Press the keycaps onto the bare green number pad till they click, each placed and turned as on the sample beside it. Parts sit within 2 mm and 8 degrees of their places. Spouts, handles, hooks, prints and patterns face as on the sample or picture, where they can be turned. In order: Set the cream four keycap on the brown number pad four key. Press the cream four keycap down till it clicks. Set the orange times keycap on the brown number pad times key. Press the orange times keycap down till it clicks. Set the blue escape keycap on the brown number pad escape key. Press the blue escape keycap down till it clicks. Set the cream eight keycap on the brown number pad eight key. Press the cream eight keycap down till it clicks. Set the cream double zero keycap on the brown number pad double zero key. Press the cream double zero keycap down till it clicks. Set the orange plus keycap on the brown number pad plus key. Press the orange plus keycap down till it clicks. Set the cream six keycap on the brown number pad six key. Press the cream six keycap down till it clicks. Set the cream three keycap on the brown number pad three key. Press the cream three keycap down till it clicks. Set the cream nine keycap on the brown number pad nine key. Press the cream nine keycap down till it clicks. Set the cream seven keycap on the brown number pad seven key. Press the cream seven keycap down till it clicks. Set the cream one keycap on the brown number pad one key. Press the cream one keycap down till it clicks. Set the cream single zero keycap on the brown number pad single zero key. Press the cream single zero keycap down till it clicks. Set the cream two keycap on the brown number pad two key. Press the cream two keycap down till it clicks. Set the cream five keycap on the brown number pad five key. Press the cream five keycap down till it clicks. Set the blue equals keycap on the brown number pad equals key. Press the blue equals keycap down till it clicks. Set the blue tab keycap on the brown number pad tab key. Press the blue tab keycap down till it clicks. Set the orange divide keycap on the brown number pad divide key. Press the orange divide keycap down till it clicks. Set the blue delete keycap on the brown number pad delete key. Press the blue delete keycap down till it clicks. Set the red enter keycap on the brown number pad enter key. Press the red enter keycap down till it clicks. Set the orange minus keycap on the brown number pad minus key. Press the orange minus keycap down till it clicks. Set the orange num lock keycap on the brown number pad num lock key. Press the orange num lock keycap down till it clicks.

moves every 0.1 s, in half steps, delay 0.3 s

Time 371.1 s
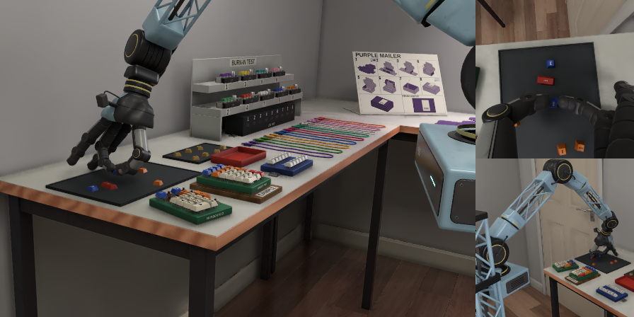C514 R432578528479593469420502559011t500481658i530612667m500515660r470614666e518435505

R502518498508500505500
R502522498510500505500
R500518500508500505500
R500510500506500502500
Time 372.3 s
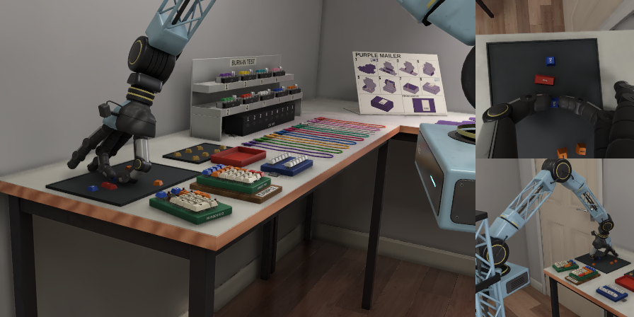C514 R432582528475594477420493559010t500482658i530612667m500516660r470615665e519433504

Rt500498500m500502500r500499501
Rt500497500m500502500
Rm500502500
hold
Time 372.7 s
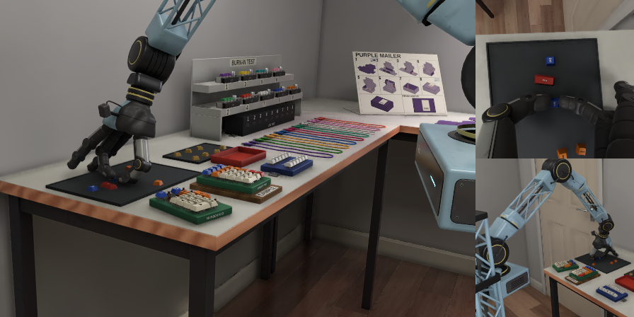C514 R432582528475594477420493559012t500481658i530612667m500517660r470615665e519433504

Rt500498501m500501500
hold
R500498500
R500496500r500499501
R500488500
R500480500
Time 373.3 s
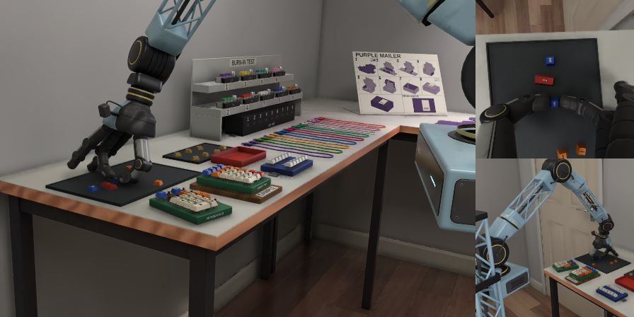C514 R432582528475594477420493559017t500479657i530612667m500519660r470616665e518433504

R500478500i500503498r500502498
R500484500i500508494r500506495
R500492500i500509493r500508493
Ri500508494r500507494
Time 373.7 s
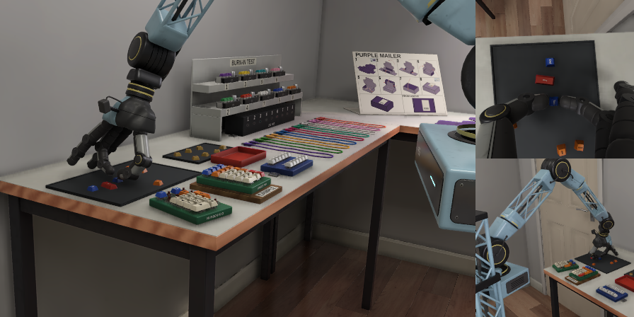C514 R432579528475594476420494559018t500478658i530612667m500519660r470614666e519432503

Ri500505496r500505496
Ri500503497
Rr500501499
Ri500504497
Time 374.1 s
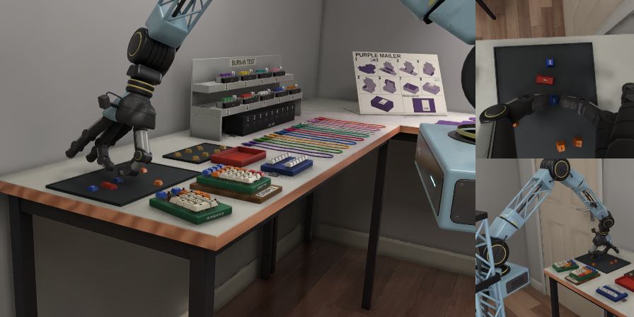C514 R432578528475594476420494559018t500478658i530623659m500519660r470622659e520431503

hold
Ri500504497r500501499
hold
R500502500498500500500
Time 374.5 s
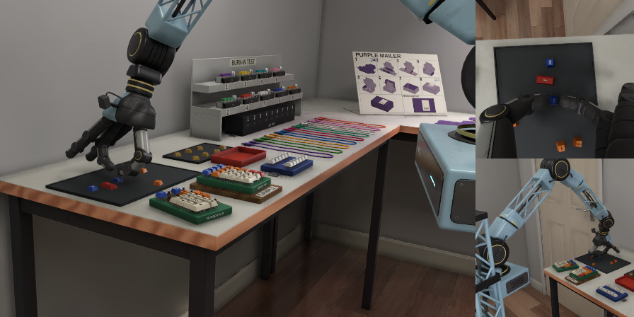C514 R432578528475594476420494559018t500478658i530623659m500519660r470624658e520431503

R500504500496500498500
R500512502492500495500
R498524502489500493500
R498528504490500495500
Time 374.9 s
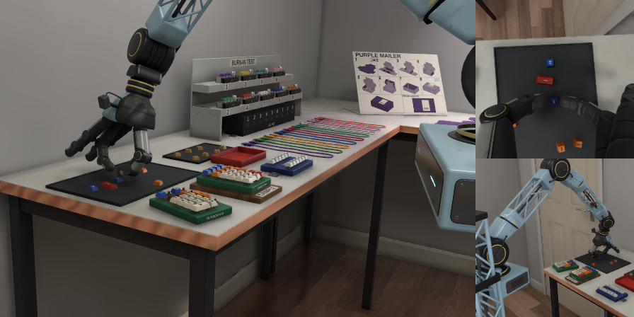C514 R432578528475594475420494559018t500478658i530624657m500519660r470625657e520431503

R498520502
R502510500
Rr500498502
Rt500501500
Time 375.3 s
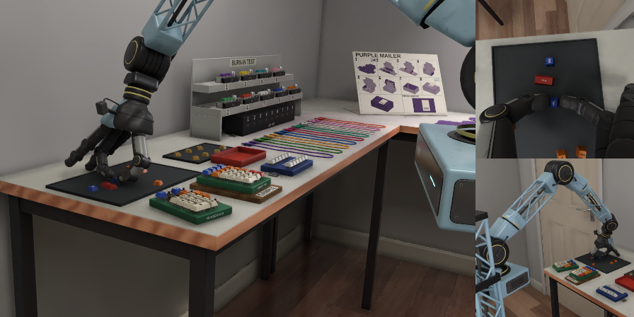C514 R432582528478593470419500559018t500478658i530624658m500519660r470626655e517437507

Rr500497503
Rm500501500
Rt500503500m500497500r500498502
Rt500504500m500495500
Rt500504500
Rt500504500m500495500
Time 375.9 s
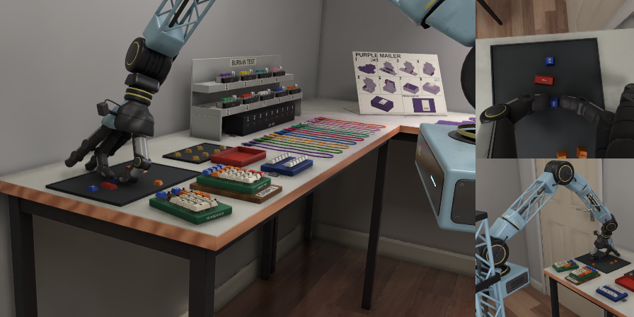C514 R432583528478593470420500559017t500479658i530624658m500519660r470626655e517437507

Rt500499500m500499499
Rt500500499i500498502m500497498r500496504
Ri500496503r500494505
Rt500501500i500495504m500497499r500493506
R502510500r500492507
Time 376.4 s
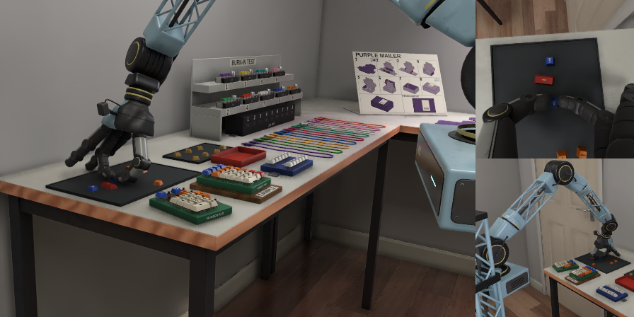C514 R432582528478593470419500559011t500481658i530624658m500515660r470626656e517437507

R502514500i500494504r500493506
R502522500
R502528500i500494504
R502530500
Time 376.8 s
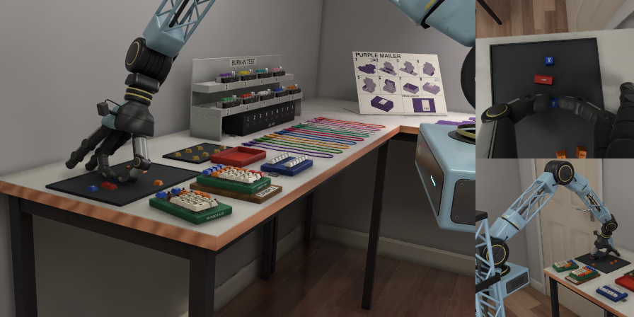C514 R432583528477593471419499559011t500481657i530619662m500515660r470626656e517437507

R502530500
R502528500
R502524500494500494500
R502522500
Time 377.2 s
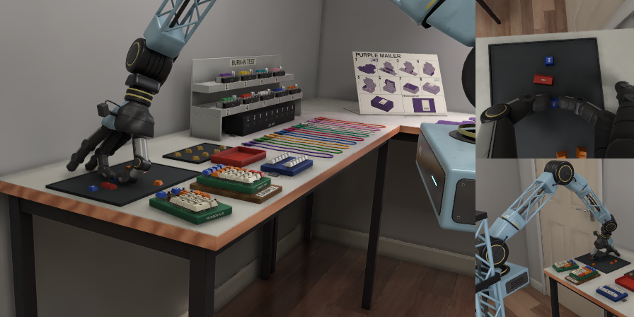C514 R432583528477593471420498559011t500481656i530613666m500515659r470626656e517437507

R502518500
R502516500
R502512500
R502510500
R502506500
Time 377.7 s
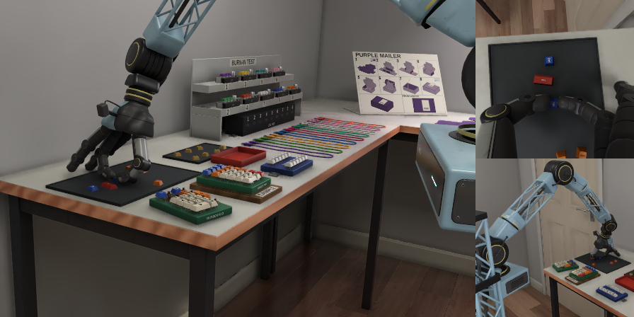C514 R432583528477593471420499559011t500481656i530612667m500515659r470626656e517437507

R502504500
R502502500
R502498498
R502494498
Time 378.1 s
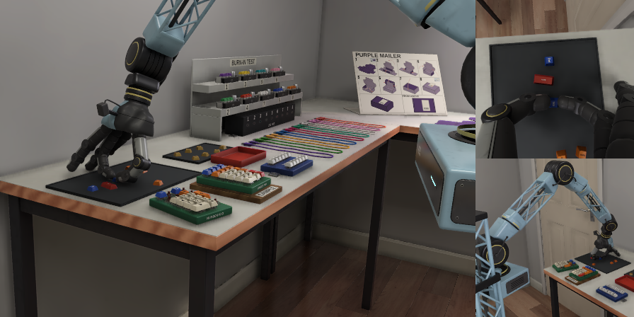C514 R432583528478593471419499559011t500481657i530612667m500515660r470626656e517437507

R502490498t500502499m500497499r500493506
R502484498r500493506
R500482500r500492506
R500486500r500493505
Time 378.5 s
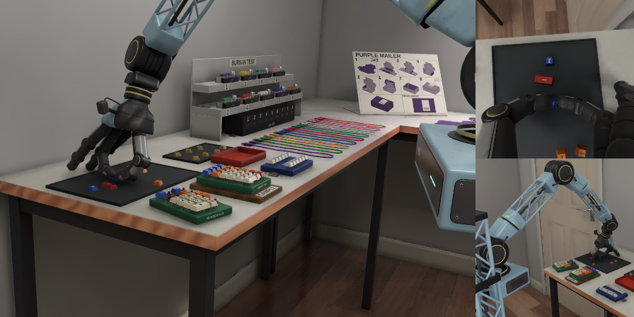C514 R432581528478593470420500559010t500481658i530612667m500515660r470623658e518436507

R500492500
Rr500497502
R500498500
hold
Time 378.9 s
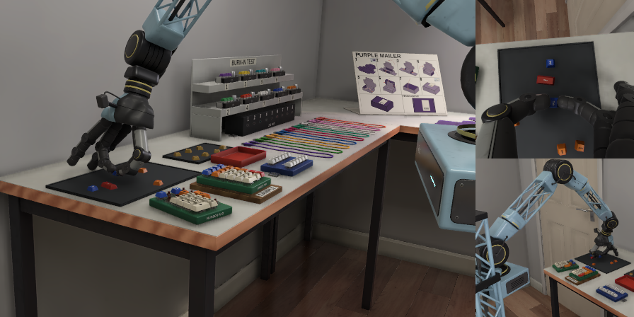C514 R432578528479593469420502559010t500481658i530612667m500514660r470614665e518435506

hold
R511488489500502500500
R526478474t500503499i500499501r500499501
R549476452500506500500
R565484435500508500500
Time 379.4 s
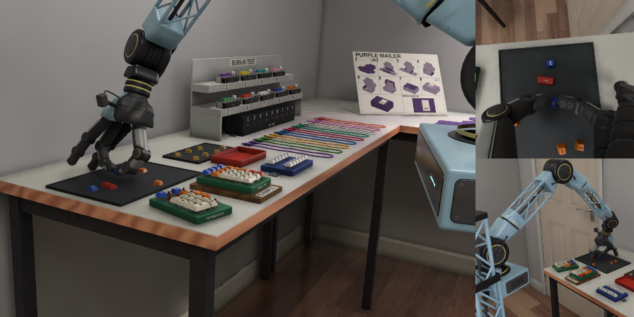C514 R432578528479593469420502560010t500481658i530612667m500514660r470612666e519435506

R575488426500508498500
R577488424500508498500e541444461
R575492424500508498500e541450463
R575494426498508498500e542454469
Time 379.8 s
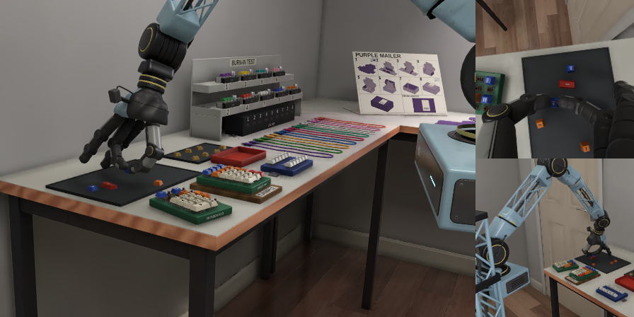C514 R443574517477593470423502563010t500481658i530611667m500515660r470611667e525426501

R567496433498506498500
R554500444500506500500
R535510463
R521514480
